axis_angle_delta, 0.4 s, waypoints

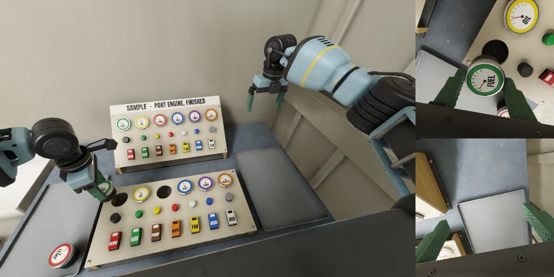R 605 -342 1091, 1 0 -100, -1 -100 0, 110. L 420 257 989, -1 0 -100, -95 -30 1, 56. Base. Head -11 44. Camera 118 -16 1429, 71 -14 -69, -20 -98 0

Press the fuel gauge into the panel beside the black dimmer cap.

right position: 0.0 0.0 0.0
left position: -1.1 -2.8 -1.6; rotation: -0.02 -0.01 -1.00 25.8; gripper: 4.2
head: 0.0 -0.1
